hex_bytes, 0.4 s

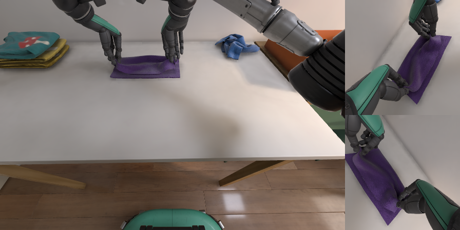R -4 239 438, 9 98 -20, -36 22 91, 0, tips 18 41 126, 22 57 127, 2 46 125, -13 47 121, -28 49 109. L -207 239 425, -8 98 -18, -43 -20 -88, 0, tips 17 -37 125, 22 -53 126, 7 -51 127, -13 -47 122, -28 -49 110. Base. Head 0 32. Camera 1087, 0 80 59, 100 0 0

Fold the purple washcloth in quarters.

8027F980C800800800FFF80080080080080080080080080080080080080080080080D8087FF7E78087FAFFF800800800800800800800800800800800800800800800800800800800800
